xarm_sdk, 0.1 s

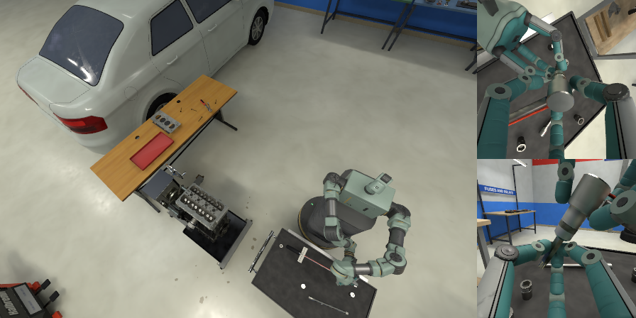R 556 147 981, 95 27 14, 30 -83 -47, 3, tips 0 -16 145, 4 4 146, -5 4 146. L 562 114 1043, -4 49 -87, 2 87 49, 42, tips 0 29 147, 25 -14 146, -25 -14 146. Base. Camera 827 -358 2515, -37 -34 -87, -56 83 -9
right.set_servo_cartesian([556.0, 146.8, 981.4, -73.3, -60.4, -89.0])
right.set_gripper_position(19)
right.move_thumb(0.0, -16.1, 145.0)
right.move_index(4.3, 4.2, 146.2)
right.move_middle(-5.3, 4.2, 145.7)
left.set_servo_cartesian([562.1, 113.7, 1042.6, 150.7, -2.4, -179.9])
left.set_gripper_position(249)
left.move_thumb(0.0, 28.8, 147.0)
left.move_index(25.1, -14.1, 146.2)
left.move_middle(-25.1, -14.1, 146.1)
base.move(0.0, 0.0, 0.0)

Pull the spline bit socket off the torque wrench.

right.set_servo_cartesian([555.9, 146.5, 982.0, -73.4, -60.3, -89.1])
right.set_gripper_position(247)
right.move_thumb(0.0, 14.4, 124.9)
right.move_index(-31.6, -18.7, 105.9)
right.move_middle(30.1, -17.6, 107.5)
left.set_servo_cartesian([562.6, 111.2, 1048.1, 150.7, -2.2, -179.4])
left.set_gripper_position(246)
left.move_thumb(0.0, 29.2, 146.8)
left.move_index(25.1, -13.7, 146.2)
left.move_middle(-25.5, -13.7, 146.1)
base.move(-0.1, 0.1, 0.0)
